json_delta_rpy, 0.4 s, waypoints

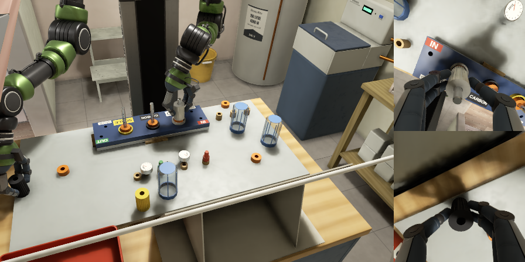R 623 -467 50, 0 0 -100, -97 25 0, 28, tips 0 -23 145, 12 23 147, -12 22 147. L 439 12 98, 2 2 -100, 47 -88 -1, 30, tips 0 24 145, 12 -24 147, -12 -24 147. Base. Camera 1239 -172 722, -72 23 -66, 26 96 5

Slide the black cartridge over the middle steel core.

{"right": {"position": {"x": -12.2, "y": 27.3, "z": 44.6}, "rotation": {"roll": 0.1, "pitch": 0.0, "yaw": 2.3}, "grip": 0.11, "thumb": {"thumb_x": 0.0, "thumb_y": 8.9, "thumb_z": -2.3}, "index": {"index_x": 0.0, "index_y": -5.8, "index_z": -1.2}, "middle": {"middle_x": 0.0, "middle_y": -8.8, "middle_z": -2.7}}, "left": {"position": {"x": 0.4, "y": -0.5, "z": 21.1}, "grip": 0.34, "thumb": {"thumb_x": 0.0, "thumb_y": 7.9, "thumb_z": 0.0}, "index": {"index_x": 0.0, "index_y": -7.9, "index_z": 0.0}, "middle": {"middle_x": 0.0, "middle_y": -7.8, "middle_z": 0.0}}}
